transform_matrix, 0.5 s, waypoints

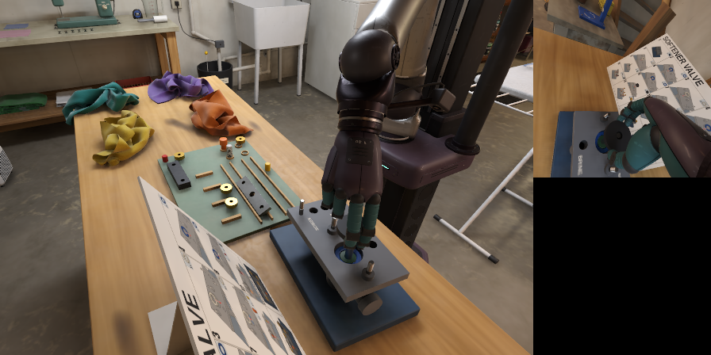R 514 345 154, -1 0 -100, 64 77 -1, 47, tips 15 16 124, 24 78 125, 7 78 125, -10 42 56, -22 42 51. Base. Camera 793 585 492, -38 -71 -59, -89 46 1
matrix: -0.766 0.643 -0.015 0.514 0.643 0.766 0.002 0.345 0.013 -0.008 -1.000 0.154; gripper: 0.047; thumb: 0.015 0.016 0.124; index: 0.024 0.078 0.125; middle: 0.007 0.078 0.125; ring: -0.010 0.042 0.056; little: -0.022 0.042 0.051
base: 0.000 0.000 0.000

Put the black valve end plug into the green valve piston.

matrix: -0.765 0.644 -0.002 0.514 0.644 0.765 0.000 0.345 0.002 -0.002 -1.000 0.120; gripper: 0.032; thumb: 0.016 0.030 0.122; index: 0.023 0.070 0.124; middle: 0.006 0.070 0.123; ring: -0.011 0.042 0.056; little: -0.021 0.041 0.051
base: 0.000 -0.001 0.000
